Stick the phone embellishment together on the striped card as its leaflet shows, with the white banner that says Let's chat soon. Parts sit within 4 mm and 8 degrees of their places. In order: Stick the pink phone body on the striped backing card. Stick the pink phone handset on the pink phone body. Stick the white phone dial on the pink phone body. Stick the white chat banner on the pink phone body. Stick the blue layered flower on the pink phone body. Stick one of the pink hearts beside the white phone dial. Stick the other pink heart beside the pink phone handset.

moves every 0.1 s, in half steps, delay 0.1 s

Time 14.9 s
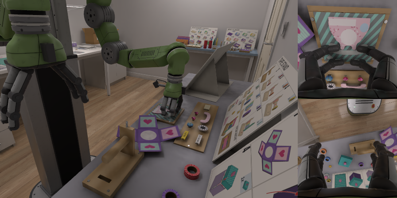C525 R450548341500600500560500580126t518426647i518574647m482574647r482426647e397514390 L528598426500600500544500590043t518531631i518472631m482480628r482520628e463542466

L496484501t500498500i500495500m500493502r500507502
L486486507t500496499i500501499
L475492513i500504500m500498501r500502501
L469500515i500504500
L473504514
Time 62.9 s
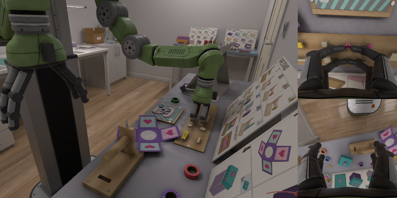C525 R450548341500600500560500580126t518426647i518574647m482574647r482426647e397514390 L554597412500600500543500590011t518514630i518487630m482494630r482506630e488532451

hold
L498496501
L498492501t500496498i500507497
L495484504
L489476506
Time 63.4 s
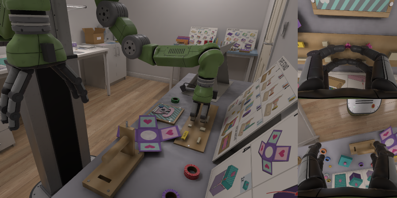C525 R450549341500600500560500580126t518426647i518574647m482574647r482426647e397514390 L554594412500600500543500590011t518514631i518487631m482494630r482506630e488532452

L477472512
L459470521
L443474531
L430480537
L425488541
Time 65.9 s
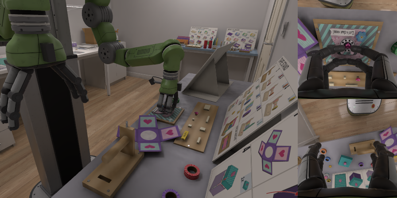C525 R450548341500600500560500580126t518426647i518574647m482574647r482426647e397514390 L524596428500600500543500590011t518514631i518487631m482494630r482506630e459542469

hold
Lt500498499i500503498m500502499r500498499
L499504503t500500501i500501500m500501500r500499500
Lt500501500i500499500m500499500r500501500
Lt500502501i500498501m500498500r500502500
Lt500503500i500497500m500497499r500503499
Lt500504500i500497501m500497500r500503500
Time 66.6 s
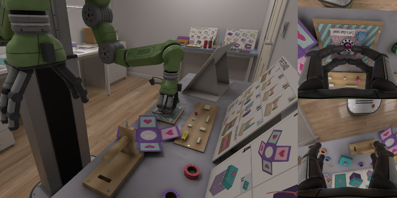C525 R450549341500600500560500580126t518426647i518574647m482574647r482426647e397514390 L525596428500600500543500590014t518516631i518486631m482492630r482508630e459542469

Lt500509500i500491500m500488500r500512500
L498498501t500510501i500490500m500489501r500511501
L498492501i500490500m500491501r500509501
L500482500t500501500i500496500
L513472500t500496499i500502500
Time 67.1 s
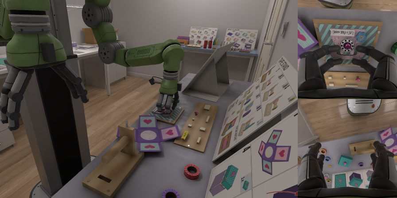C525 R450548341500600500560500580126t518426647i518574647m482574647r482426647e397514390 L524594428500600499543500590035t518526631i518475631m482480631r482520631e459542469

L531466498t500495500i500504500
L559468492t500497500
L581478490
L598488489500502500500
L602496489
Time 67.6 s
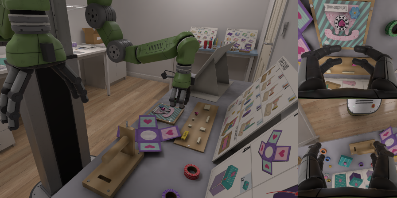C525 R450548341500600500560500580126t518426647i518574647m482574647r482426647e397514390 L542588426500600500544501590027t518521631i518479631m482479631r482521631e475537461

L590506491
L569512492
L541516496
L521516499
L506510500
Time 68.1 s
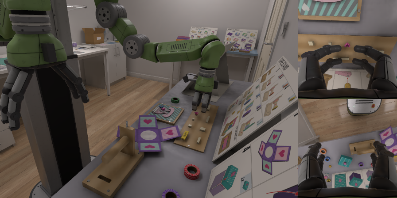C525 R450548341500600500560500580126t518426647i518574647m482574647r482426647e397514390 L559592424499600500544501590027t518521631i518479631m482479631r482521631e489532456

L500502500
hold
hold
hold
L499508498
L501518496500502500500
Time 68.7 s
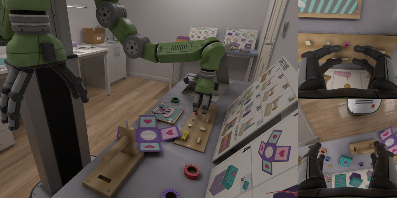C525 R450548341500600500560500580126t518426647i518574647m482574647r482426647e397514390 L559593424500600499544500590027t518521631i518479631m482479631r482521631e489532456

L501518496
L499512498500500500500
L498508501
L496506501
hold
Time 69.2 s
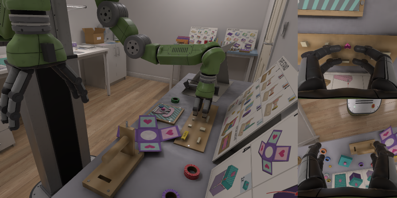C525 R450548341500600500560500580126t518426647i518574647m482574647r482426647e397514390 L560597423500600500544500590027t518521631i518479631m482479631r482521631e490532456

L498500501
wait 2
Lt500498500i500503500m500503500r500497500
Lt500496500i500505500m500505500r500495500
Lt500496500i500505500m500505500r500495500
Lt500496500i500505500m500505500r500495500
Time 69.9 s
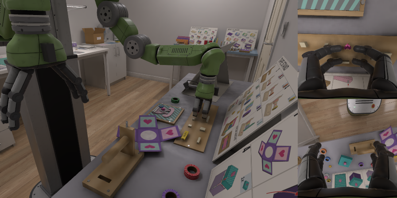C525 R450548341500600500560500580126t518426647i518574647m482574647r482426647e397514390 L560597423500600500544500590021t518519631i518482631m482483631r482517631e490532456

Lt500497500i500505500m500505500r500495500
Lt500497500i500505500m500505500r500495500
Lt500496500i500502500m500505500r500495500
Lt500496500i500499500m500505500r500495500
Lt500501500m500505500r500495500
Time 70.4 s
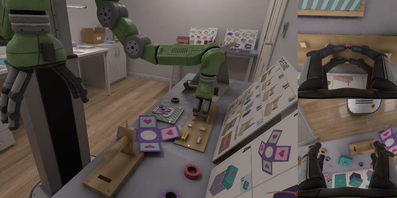C525 R450548341500600500560500580126t518426647i518574647m482574647r482426647e397514390 L560597423500600500544500590012t518514631i518486631m482490631r482510631e490532456

Lt500502499i500500499m500505500r500495500
Lt500498498i500504498m500502498r500498498
Lt500495498i500507497m500504497r500496497
hold
hold
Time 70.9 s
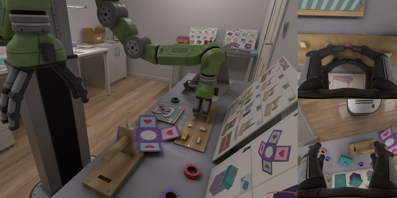C525 R450548341500600500560500580126t518426647i518574647m482574647r482426647e397514390 L560597423500600500544500590011t518514630i518486630m482494630r482506630e490532456

hold
L498494501t500496498
L496488501
L490476497
L480470492
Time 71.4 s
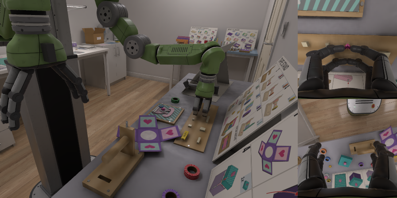C525 R450549341500600500560500580126t518426647i518574647m482574647r482426647e397514390 L559594423500600500544500590011t518513631i518486630m482494630r482506630e489532456

L458468483
L434474475
L417484468
L409496464
L416506466
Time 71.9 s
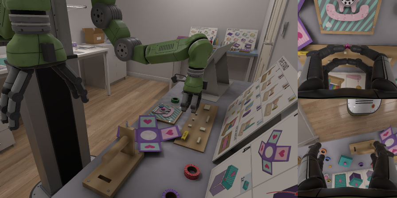C525 R450548341500600500560500580126t518426647i518574647m482574647r482426647e397513390 L541589416501600500545500590011t518513631i518486630m482494630r482506630e476537457

L431516473
L456520484
L478518493
L491510499
hold
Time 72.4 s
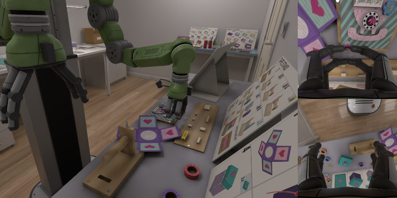C525 R450549341500600500560500580126t518426647i518574647m482574647r482426647e397514390 L531593411500600500544500590011t518513631i518486630m482494630r482506630e470539459

L498500501
hold
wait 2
L500506500500502500500
L500514500500504500500
L500514500500504500500
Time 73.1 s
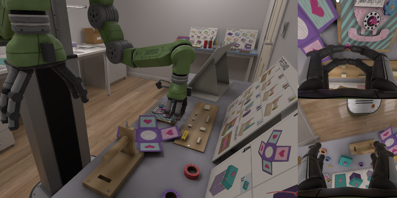C525 R450548341500600500560500580126t518426647i518574647m482574647r482426647e397514390 L531595411500600500545500589011t518513631i518486630m482494630r482506630e470539459

L499510503
L499508503
L498508501
L498506501
L499504503
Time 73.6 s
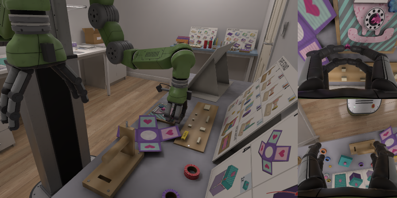C525 R450548341500600500560500580126t518426647i518574647m482574647r482426647e397514390 L531598411500600500546500589011t518513631i518486630m482494630r482506630e470540459

L499504503
hold
hold
L499502503t500498499i500503499m500502499r500498499
Lt500500501i500501500m500501500r500499500
Lt500501500i500499500m500499500r500501500
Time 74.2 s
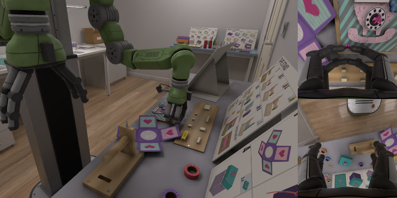C525 R450549341500600500560500580126t518426647i518574647m482574647r482426647e397514390 L531598411499600500546500589011t518513630i518486630m482494630r482506630e470540459

Lt500502500i500498500m500498500r500502500
Lt500503500i500497500m500497500r500503500
Lt500504500i500496500m500497500r500503500
L498498501t500505500i500493500m500490500r500510500
Lt500499500i500499500m500495500r500505500
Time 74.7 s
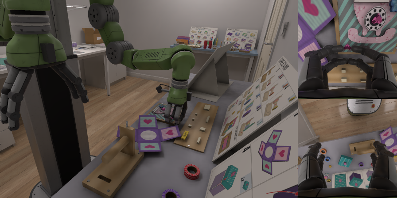C525 R450549341500600500560500580126t518426647i518574647m482574647r482426647e397514390 L531598411500600500547500589019t518517630i518483630m482490630r482510630e470540459

L498490501t500504500i500495500m500491500r500509500
L498482501t500509500i500491500m500488500r500512500
L499472503t500514501i500487501m500485500r500515500
L498460507t500509501i500491500
L493446517500498500500i500496500
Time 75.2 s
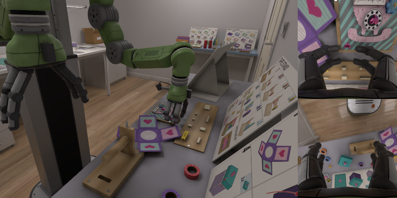C525 R450549341500600500560500580126t518426647i518574647m482574647r482426647e397514390 L531592412500600500547500589045t518530631i518470631m482472630r482528630e470539459

L490434527
L487428536t500500499
L483426542
L484434539501498502500
L489442534
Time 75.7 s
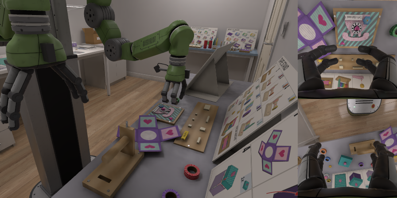C525 R450548341500600500560500580126t518426647i518574647m482574647r482426647e397514390 L528575420500600499546501589046t518531631i518469631m482469630r482531630e467535463

L493454522503498501500
L496466512
L498482505
Re500502500 Le498482501
hold
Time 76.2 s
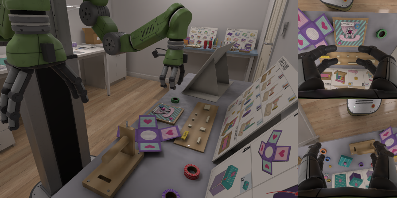C525 R450549341500600500560500580126t518426647i518574647m482574647r482426647e397514390 L526566424500600500545500590046t518531630i518469631m482469630r482531630e466530464

hold
hold
hold
hold
hold
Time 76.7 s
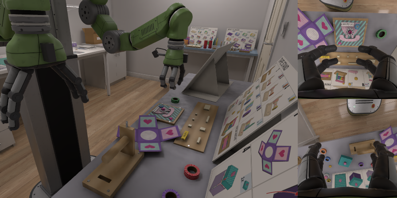C525 R450548341500600500560500580126t518426647i518574647m482574647r482426647e397514390 L526566424500600500545500590046t518531630i518469631m482469630r482531630e466529464

hold
hold
hold
hold
hold
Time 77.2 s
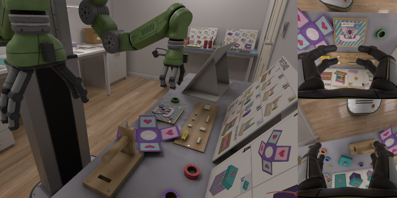C525 R450548341500600500560500580126t518426647i518574647m482574647r482426647e397514390 L526566424500600500545500590046t518531630i518469631m482469630r482531630e466529464

done
